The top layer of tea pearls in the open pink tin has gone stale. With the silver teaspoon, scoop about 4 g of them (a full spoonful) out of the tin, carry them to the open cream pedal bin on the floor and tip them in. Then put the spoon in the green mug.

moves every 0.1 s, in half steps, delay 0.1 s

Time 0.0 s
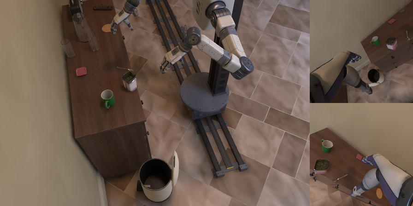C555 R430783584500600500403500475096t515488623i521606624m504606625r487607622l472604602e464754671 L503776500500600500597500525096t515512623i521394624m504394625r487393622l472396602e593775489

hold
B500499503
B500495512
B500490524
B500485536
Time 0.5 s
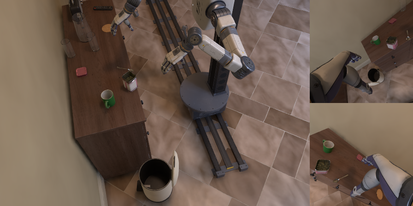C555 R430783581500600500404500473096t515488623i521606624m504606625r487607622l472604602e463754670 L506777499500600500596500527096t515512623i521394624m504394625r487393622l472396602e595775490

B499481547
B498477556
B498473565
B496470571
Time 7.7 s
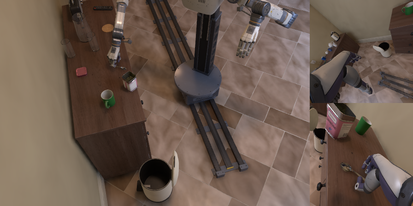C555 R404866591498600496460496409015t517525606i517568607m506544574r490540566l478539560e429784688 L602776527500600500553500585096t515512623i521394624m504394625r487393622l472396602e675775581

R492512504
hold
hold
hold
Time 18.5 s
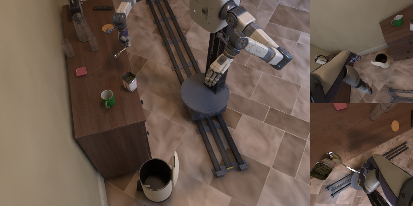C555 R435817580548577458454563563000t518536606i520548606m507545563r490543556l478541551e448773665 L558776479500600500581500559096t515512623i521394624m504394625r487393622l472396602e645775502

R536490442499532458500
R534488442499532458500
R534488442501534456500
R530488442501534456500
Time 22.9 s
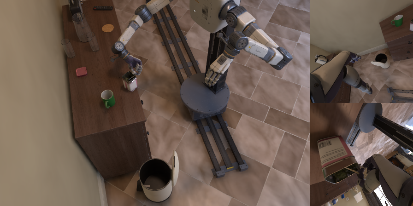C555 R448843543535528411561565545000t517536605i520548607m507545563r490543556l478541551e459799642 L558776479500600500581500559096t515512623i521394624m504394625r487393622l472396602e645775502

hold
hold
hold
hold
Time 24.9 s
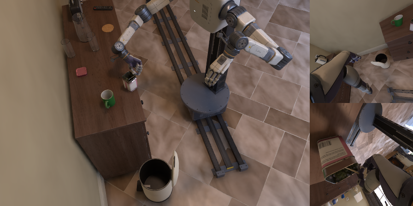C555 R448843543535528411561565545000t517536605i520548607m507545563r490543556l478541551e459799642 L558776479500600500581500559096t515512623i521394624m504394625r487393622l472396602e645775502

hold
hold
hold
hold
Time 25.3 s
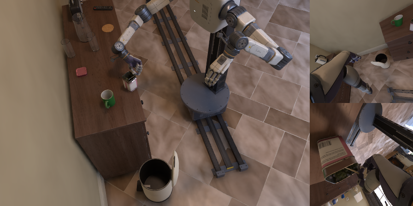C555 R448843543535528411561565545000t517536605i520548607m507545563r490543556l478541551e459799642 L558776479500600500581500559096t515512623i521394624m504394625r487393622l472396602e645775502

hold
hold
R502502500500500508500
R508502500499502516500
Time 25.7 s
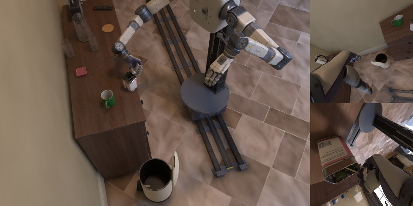C555 R448843543535529411561565545000t517536605i520548607m507545563r490543556l478541551e459799642 L558776479500600500581500559096t515512623i521394624m504394625r487393622l472396602e645775502

R512502501497502524500
R516500503496500528500
R516500501496498532500
R516500501496500534500
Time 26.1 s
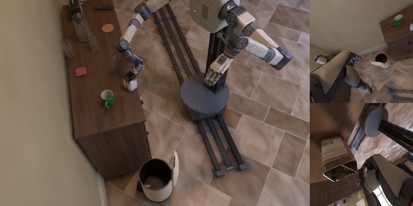C555 R450844543529533410549575544000t517536605i520548607m507545563r490543556l478541551e458799648 L558776479500600500581500559096t515512623i521394624m504394625r487393622l472396602e645775502

R516502501498500534500
R514504501498500534500e490486527
R512506501496500534500
R510506501496500534500
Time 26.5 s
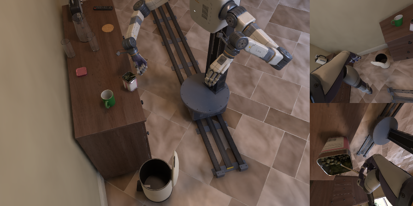C555 R453845543521537410529586542000t517536605i520548607m507545563r490543556l478541551e456798654 L558776479500600500581500559096t515512623i521394624m504394625r487393622l472396602e645775502

R510508501496500532500
R508508500498500532500
R504510500498500534500
R502512500496500534500
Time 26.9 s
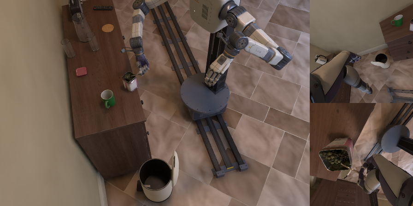C555 R454846543512539409509591540000t517536605i520548607m507545563r490543556l478541551e455797657 L558776479500600500581500559096t515512623i521394624m504394625r487393622l472396602e645775502

R502512502496500534500
R500510500496500532500
R498502500498500530500
R498492498498502528500
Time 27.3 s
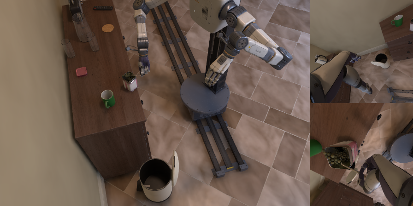C555 R454848543502538408485591538000t517536605i520548607m507545563r490543556l478541551e456797658 L558776479500600500581500559096t515512623i521394624m504394625r487393622l472396602e645775502

R498472500499502522500
R498456500499500514500
R498450500
R500458500
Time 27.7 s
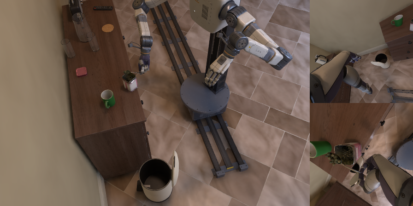C555 R453842543498538407475589537000t517536605i520548607m507545563r490543556l478541551e455796658 L558776479500600500581500559096t515512623i521394624m504394625r487393622l472396602e645775502

R498476500t503514491i502488492
hold
hold
R500500500
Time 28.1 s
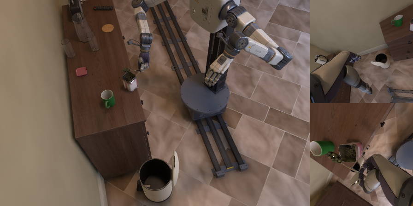C555 R453838543498538407475589537000t518537605i520548607m507545563r490543556l478541551e454794658 L558776479500600500581500559096t515512623i521394624m504394625r487393622l472396602e645775502

hold
hold
hold
B500501500
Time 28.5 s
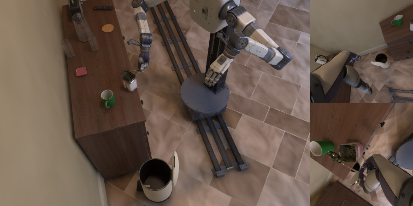C555 R453838543498538407475589537000t518537605i520548607m507545563r490543556l478541551e454794658 L558776479500600500581500559096t515512623i521394624m504394625r487393622l472396602e645775502

B503506502
B507515504
B510526506
B514536507
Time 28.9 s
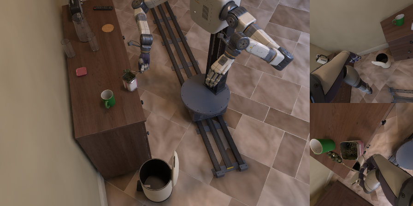C555 R454838539499537407475590536000t518537605i520548607m507545563r490543556l478541551e454794655 L559776476500600499580500560096t515512623i521394624m504394625r487393622l472396602e646775500

B519544509
B522550511
B524556512
B526561513
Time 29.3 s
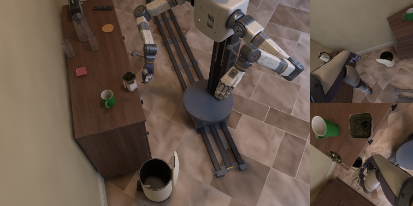C555 R462838514501538407473589536000t518537605i520548607m507545563r490543556l478541551e458794633 L569776454500600500579500562096t515512623i521394624m504394625r487393622l472396602e654775483

B528562514
B529563514
B529562514
B529559513
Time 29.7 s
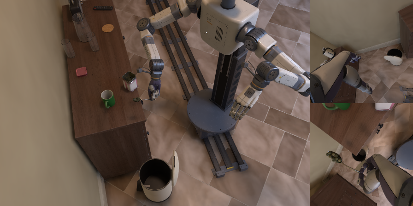C555 R474838481505538408472589535000t518537605i520548607m507545563r490543556l478541551e465794600 L583777425500600500576500565096t515512623i521394624m504394625r487393622l472396602e666775458

B528554512
B525550511
B522542510
B519535508
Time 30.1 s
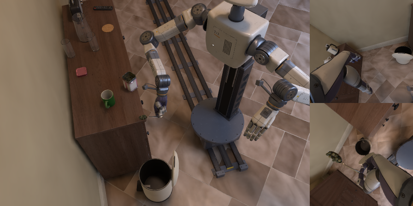C555 R483838452508538408471589534000t518537605i520548607m507545563r490543556l478541551e470794570 L594777400500600500574500568096t515512623i521394624m504394625r487393622l472396602e677775435

B513526506
B509516504
B505507502
hold
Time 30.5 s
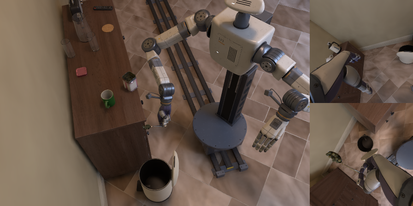C555 R488838439509538408470589534000t518537605i520548607m507545563r490543556l478541551e473794554 L599777389500600500573500569096t515512623i521394624m504394625r487393622l472396602e682775424

hold
hold
hold
hold
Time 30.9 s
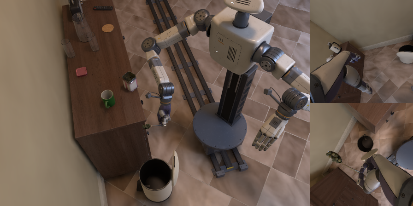C555 R487838440510538408470589533000t518537605i520548607m507545563r490543556l478541551e473794554 L599776390500600500573500569096t515512623i521394624m504394625r487393622l472396602e683775424

hold
hold
hold
R500506498500498500500
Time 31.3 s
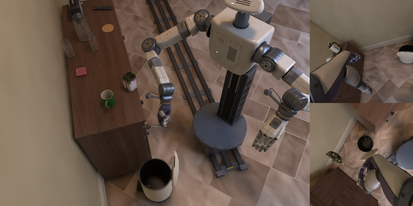C555 R487838440510538408470589533000t518537605i520548607m507545563r490543556l478541551e473794554 L599776389500600500573500569096t515512623i521394624m504394625r487393622l472396602e683775424

R498514494498496498500
R495526488496492496500
R491538485494490494500
R491558481494486494500
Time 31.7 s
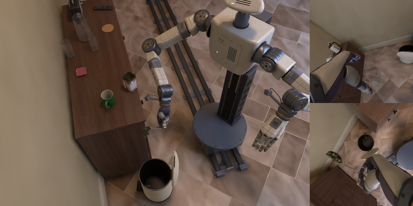C555 R487842438515535408471591530000t518537605i520548607m507545563r490543556l478541551e474796554 L599776389500600500573500569096t515512623i521394624m504394625r487393622l472396602e683775424

R491572481492486495500
R491584483494486494500
R491592487494486494500
R494598492496488496500
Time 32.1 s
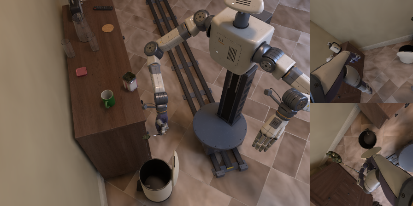C555 R485856434524531408472593524000t518537605i520548607m507545563r490543556l478541551e477800553 L599776389500600500573500569096t515512623i521394624m504394625r487393622l472396602e683775424

R496600500498492498500
R496600504500494500500
R496602506500494500500
R498596506500494502500
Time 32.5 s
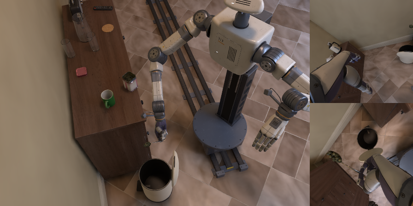C555 R485876434530529409472594520000t518536605i520548607m507545563r490543556l478541551e482808549 L599776389500600500573500569096t515512623i521394624m504394625r487393622l472396602e683775424

R498590506500494502500
R498576504
R498560504500498500500
R500540502
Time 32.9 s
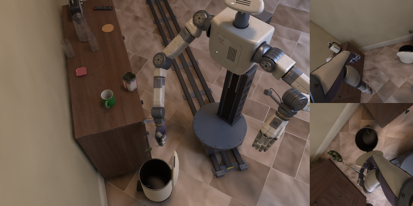C555 R484893435533529410471594519000t518536605i520548607m507545563r490543556l478541551e490815544 L599776389500600500573500569096t515512623i521394624m504394625r487393622l472396602e683775424

R500526502502498500500
Rt502514492i502488491
R498504500
hold
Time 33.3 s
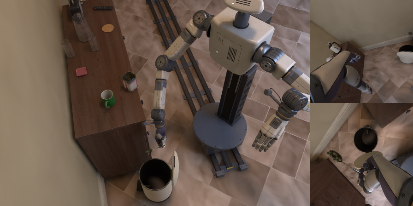C555 R485898436534529411471594519000t518537605i520548607m507545563r490543556l478541551e493817542 L599776389500600500573500569096t515512623i521394624m504394625r487393622l472396602e683775424

R500500500
hold
hold
R500502500 L500502500
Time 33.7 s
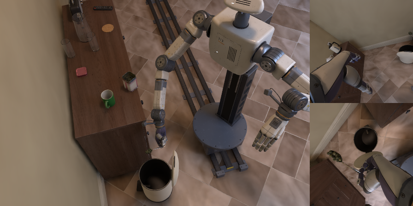C555 R484898436534529411471594519000t518537605i520548607m507545563r490543556l478541551e493817542 L599776389500600500573500569096t515512623i521394624m504394625r487393622l472396602e683775424

R500510500e498508498 L500510500e500510500
R500522500e498520500 L500522500e500522500
R500534500e498534500 L500534500e500534500
R498544498e502542500 L500544500e500544500
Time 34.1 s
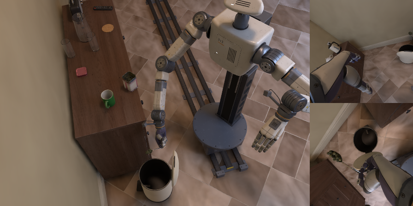C555 R484901436534529411471594519000t518537605i520548607m507545563r490543556l478541551e493819542 L599779390500600500573500569096t515512623i521394624m504394625r487393622l472396602e683777424

R500554500e506548496 L500554500e500552502
R500556500e508550496 L500556500e500556502
R500550500e504548498 L500550500e500550500
R500544500e500546500 L500544500e500546500
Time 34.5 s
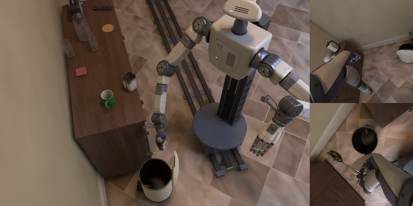C555 R484911436534529411471594519000t518537605i520548607m507545563r490543556l478541551e494828541 L599790389500600500573500569096t515512623i521394624m504394625r487393622l472396602e683787424

R500544500e500544500 L500544500e500544500
R500542500e498542500 L500542500e500542500
R500544500e500544500 L500544500e500544500
R500544500e500544500 L500544500e500544500
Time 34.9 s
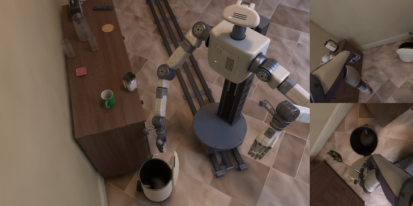C555 R484920436534529411471594519000t518537605i520548607m507545563r490543556l478541551e494838541 L599799389500600500573500569096t515512623i521394624m504394625r487393622l472396602e682796424

R500544500e500544500 L500544500e500544500
R500544500e500544500 L500544500e500542500
R500544500e500544500 L500544500e500544500
R500544500e500544500 L500544500e500544500
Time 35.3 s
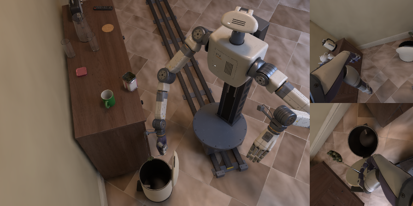C555 R484929436534529411471594519000t518537605i520548607m507545563r490543556l478541551e494846541 L599808389500600500573500569096t515512623i521394624m504394625r487393622l472396602e682805424

R500542500e498542500 L500542500e500542500
R500544500e498544500 L500542500e500542500
R500544500e500546500 L500544500e500544500
R500544500e500544502 L500544500e500544500
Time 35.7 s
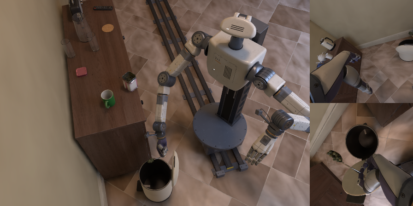C555 R484938436534529411471594519000t518537605i520548607m507545563r490543556l478541551e494855541 L599817389500600500573500569096t515512623i521394624m504394625r487393622l472396602e683814424

R500542500e498544502 L500542500e500542500
R500536500e492540504 L500536500e500538498
R500528500e490534507 L500528500e500528498
R498516500e492520504 L500516500
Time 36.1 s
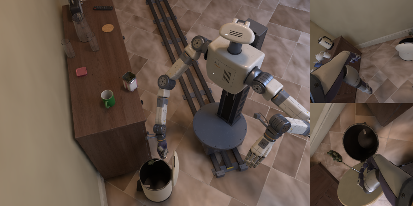C555 R485946436534529411471594519000t518537605i520548607m507545563r490543556l478541551e494864541 L599825389500600500573500569096t515512623i521394624m504394625r487393622l472396602e682823424

Re498506500
hold
R500500500
hold
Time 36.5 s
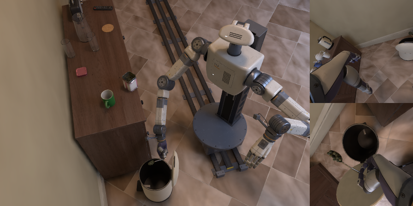C555 R484947436534529411471594519000t518537605i520548607m507545563r490543556l478541551e493866542 L599826389500600500573500569096t515512623i521394624m504394625r487393622l472396602e683824423

hold
R498500502502498504500
R496500506508494507500
R493502510517488513500
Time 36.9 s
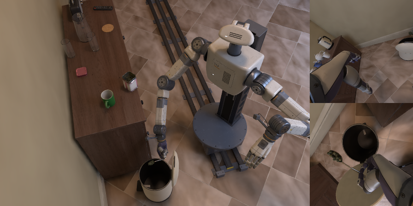C555 R484947436535531411469593520000t518536605i520548607m507545563r490543556l478541551e493866542 L599826389500600500573500569096t515512623i521394624m504394625r487393622l472396602e683824424

R489502515523482517500 L500500500
R487500517527480520500
R485500517529478522500
R485498517529478522500
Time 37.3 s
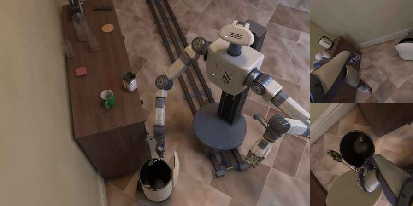C555 R482948439540549422455584530000t518536605i520548607m507545563r490543556l478541551e490862539 L599826389500600500573500569096t515512623i521394624m504394625r487393622l472396602e683824424

R485496515529478522500
R485494515530480524500
R485496515528480524500
R483498515526480526500
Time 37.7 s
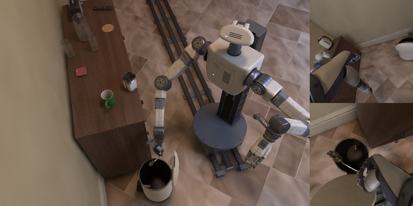C555 R479948444540571443436567538000t518536605i520548607m507545563r490543556l478541551e488855532 L599826389500600500573500569096t515512623i521394624m504394625r487393622l472396602e683824424

R483498513524478529500
R481498511522478529500
R481498511522478531500
R483498509522480531500
